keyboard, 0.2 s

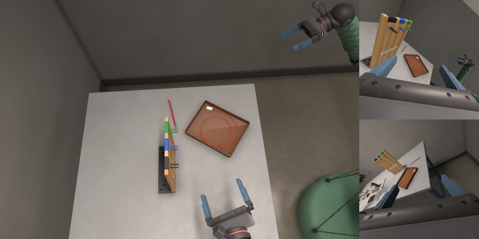R 376 930 791, -90 36 -26, -10 39 91, 110. L 62 880 186, -24 21 95, 88 -37 30, 110. Camera 1137, -7 90 44, 100 7 0

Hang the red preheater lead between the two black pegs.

L> d22 r17 w37 i5 e4 j3
